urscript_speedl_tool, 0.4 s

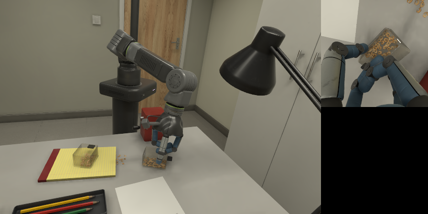R 35 388 523, -17 97 -15, 15 17 97, 52, tips 0 -27 146, -20 0 94, 0 41 148, 12 0 125. Camera 427, 3 38 92, 100 -9 0

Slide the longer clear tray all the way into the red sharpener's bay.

speedl(in_tool([0.009, -0.012, -0.071, 0.00, -0.02, 0.00]), a=5)
rq_move(192)
set_thumb([0.000, 0.000, 0.000])
set_index([0.000, 0.000, 0.000])
set_middle([0.000, 0.000, 0.000])
set_ring([0.000, 0.000, 0.000])
